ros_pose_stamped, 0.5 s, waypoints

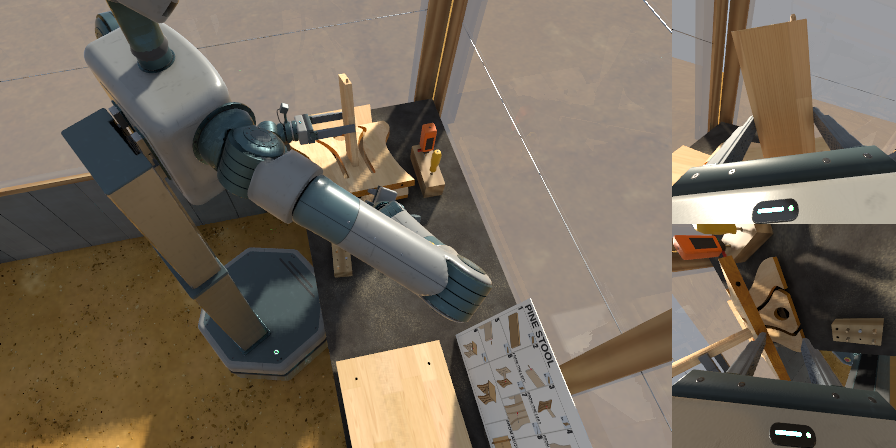R 385 -232 945, 27 60 -75, -77 -33 -54, 66. L 521 10 1008, 87 -49 -4, -43 -80 42, 100. Base. Camera -110 -730 2099, 29 39 -88, 75 -66 -5
right_pose: {position: {x: 0.3852, y: -0.2324, z: 0.9455}, orientation: {x: -0.816, y: 0.459, z: 0.029, w: 0.350}}
right_gripper: {position: 0.0656}
left_pose: {position: {x: 0.5210, y: 0.0101, z: 1.0075}, orientation: {x: 0.719, y: -0.028, z: 0.620, w: 0.313}}
left_gripper: {position: 0.0998}
base: {forward: 0.0000, left: 0.0000, turn_left: 0.000}

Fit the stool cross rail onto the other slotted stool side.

right_pose: {position: {x: 0.3790, y: -0.2455, z: 0.8915}, orientation: {x: -0.810, y: 0.465, z: -0.001, w: 0.357}}
left_pose: {position: {x: 0.5337, y: 0.0323, z: 1.0625}, orientation: {x: 0.688, y: 0.169, z: 0.515, w: 0.482}}
left_gripper: {position: 0.0896}
base: {forward: -0.0001, left: -0.0003, turn_left: 0.000}
